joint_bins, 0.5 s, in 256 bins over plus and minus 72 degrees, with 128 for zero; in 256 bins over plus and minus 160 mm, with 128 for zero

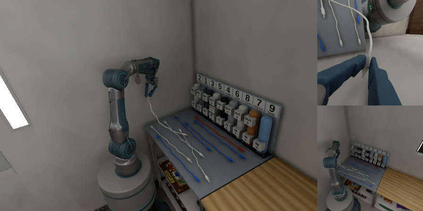R joints -35 7 94 15 89 -35, 338 296 294, -29 12 -95, -88 35 31, 12. Torso joints 38. Base. Camera -53 -887 867, 33 82 -48, 89 -43 -13

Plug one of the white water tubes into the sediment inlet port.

145 143 128 139 104 150 27 128 128 128 128
